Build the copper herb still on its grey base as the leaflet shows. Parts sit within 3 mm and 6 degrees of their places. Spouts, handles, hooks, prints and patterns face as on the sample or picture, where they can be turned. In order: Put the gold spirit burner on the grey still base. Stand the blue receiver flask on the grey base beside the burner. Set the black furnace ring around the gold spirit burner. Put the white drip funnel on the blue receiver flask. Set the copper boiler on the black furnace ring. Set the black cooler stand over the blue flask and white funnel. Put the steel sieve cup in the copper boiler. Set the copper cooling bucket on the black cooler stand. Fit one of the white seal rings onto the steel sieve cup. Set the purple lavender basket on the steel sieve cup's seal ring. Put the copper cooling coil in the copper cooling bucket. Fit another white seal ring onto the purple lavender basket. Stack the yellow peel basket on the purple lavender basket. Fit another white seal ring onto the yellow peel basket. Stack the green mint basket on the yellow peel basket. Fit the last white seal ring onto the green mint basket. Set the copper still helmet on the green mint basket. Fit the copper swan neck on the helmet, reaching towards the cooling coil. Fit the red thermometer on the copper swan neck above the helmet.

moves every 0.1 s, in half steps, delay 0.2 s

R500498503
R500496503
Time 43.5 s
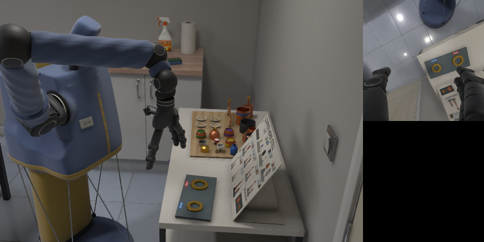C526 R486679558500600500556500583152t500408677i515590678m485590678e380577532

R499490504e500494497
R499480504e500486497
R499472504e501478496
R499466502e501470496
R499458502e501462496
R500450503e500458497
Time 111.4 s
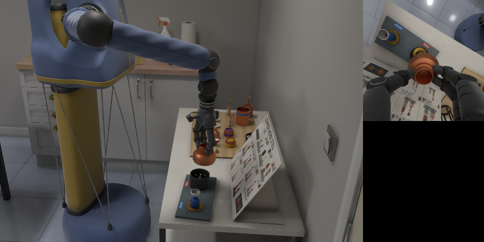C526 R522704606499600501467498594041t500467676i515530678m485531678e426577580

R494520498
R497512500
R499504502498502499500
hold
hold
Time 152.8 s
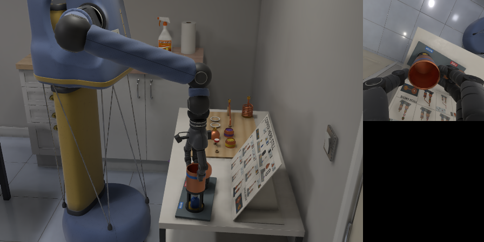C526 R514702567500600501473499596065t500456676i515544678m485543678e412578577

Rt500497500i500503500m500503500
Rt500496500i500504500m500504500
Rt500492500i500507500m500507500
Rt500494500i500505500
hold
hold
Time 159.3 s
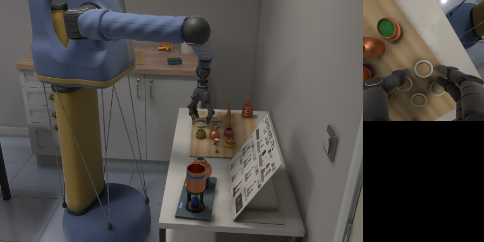C526 R531733744500600499429500570062t500456677i515542678m485542678e513594654

R499526502
R499528502501500498500
R499522502
R499514502
hold
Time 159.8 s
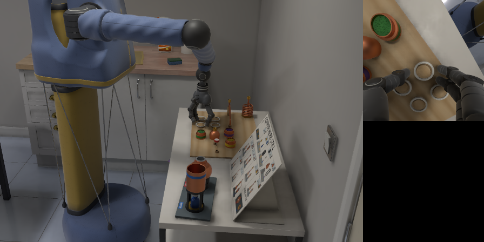C526 R531739744500600500429500570062t500456677i515542678m485542678e513599654

hold
hold
Rt500504500i500496500m500496500
Rt500505500i500495500m500495500
Rt500505500
Rt500505500i500495500m500495500
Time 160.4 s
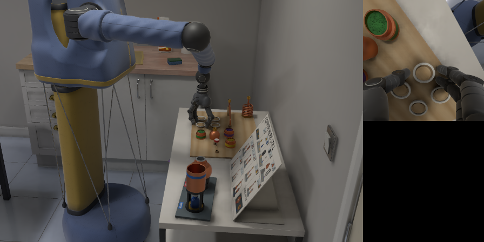C526 R531740744500600500429500570059t500458677i515541678m485540678e513600654

Rt500505500i500495500m500495500
Rt500505500i500495500m500495500
Rt500501500i500495500m500500501
Rt500501500i500499500m500499500
Rt500504499i500498499m500497499
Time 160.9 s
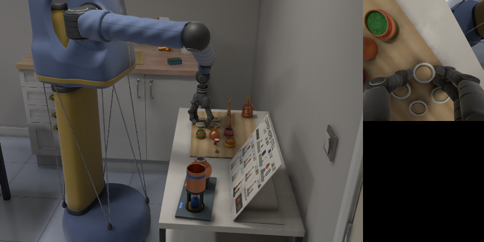C526 R531740744500600500429500570048t500464677i515535678m485535678e513600654

Ri500499499
hold
Ri500498500
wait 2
R499488502
R499476502
R498456499
R497442492e491456486
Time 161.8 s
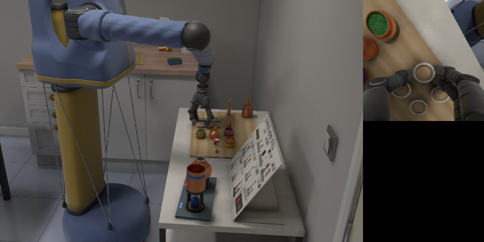C526 R531738744501600500429500570047t500464677i515535678m485534678e513598653

R497428470499502502500e479442466
R496422446499504502500e465440443
R493432422500506500500e451450425
R491450407500508500500e442462415
R492468400499510502500e439478412
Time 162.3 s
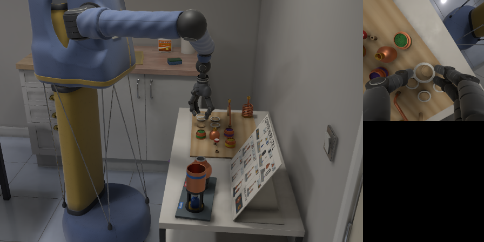C526 R530721733501600500431501572047t500465677i515535678m485534678e506584642

R493476396499510502500e435482414
R493482396499510502500e431484415
R492482397500512500500e428488421
R492482397500512500500e426490424
R492482394499510502500e424488428
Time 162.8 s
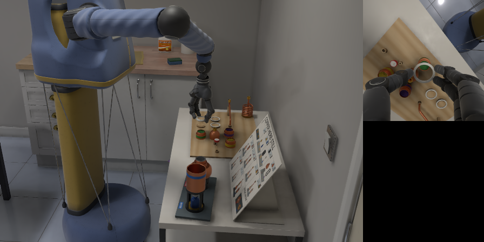C526 R528714705501600500438500579047t500465677i515535678m485534678e488578619

R492482394499510502500
R493480396498512499500
R492482394498512499500
R492482394499510502500e423494446
R493480396499510502500e426490454
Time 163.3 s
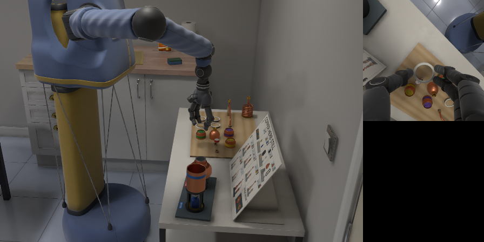C526 R526710676501600501446500584047t500465677i515535678m485534678e466576600

R495480397497512500500e426492457
R492482397497512500500e426498459
R493480396498510499500e427500462
R492482394498510499500e433504468
R492480394499512502500e436502470
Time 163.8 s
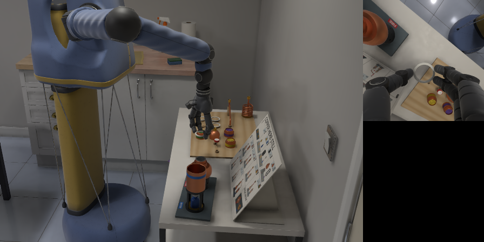C526 R524706647500600501455500589047t500465677i515535678m485534678e446574589

R493480396499512502500e442504475
R493482396497510500500e445504478
R492484397497508500500e446504479
R494488401e454502483
R493498420498502499500
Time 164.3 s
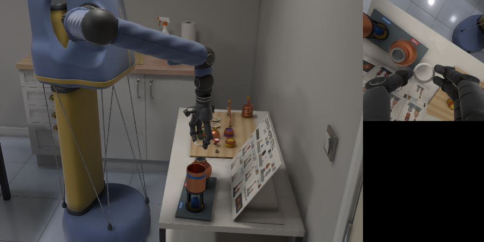C526 R522702618500600501464499593047t500465677i515535678m485534678e429574582

R495506439498502499500
R498514463
R497520482
R500518494
R499512502
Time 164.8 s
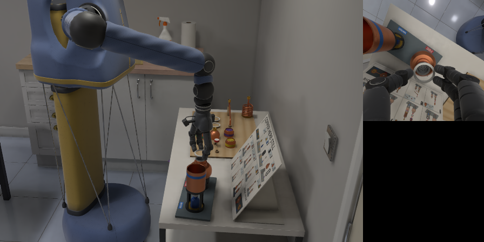C526 R520705603500600501465499594047t500465677i515535678m485534678e424577580

hold
hold
hold
hold
hold
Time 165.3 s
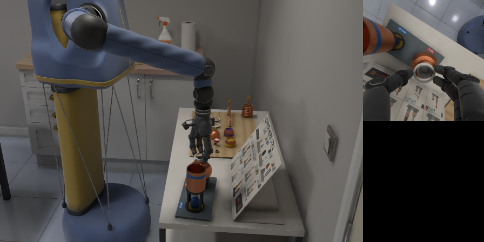C526 R520707603500600500465500594047t500465677i515535678m485534678e424578580

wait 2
R497504503
R497512503e503522497
R499518502e501528496
R500520503e500534494
R499516504e503524497
R499510504
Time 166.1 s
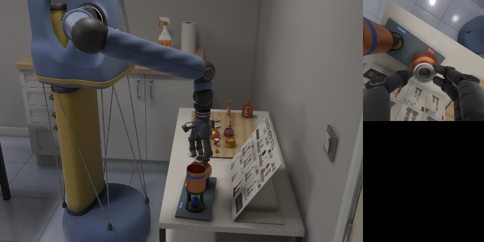C526 R520711603500600500465500594047t500465677i515535678m485534678e424582579

R500502503
hold
hold
Rt500503500m500498500
Rt500501500i500499500m500499500
Rt500499500i500501500m500501500
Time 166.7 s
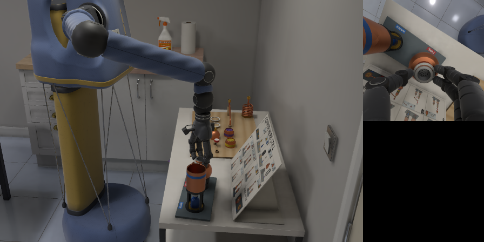C526 R520712603500600500465500594049t500464677i515535678m485535678e425583579

Rt500498500i500502500m500502500
Rt500496500i500504500m500504500
Rt500495500i500505500m500505500
Rt500494500i500506500m500506500
Ri500504500m500504500
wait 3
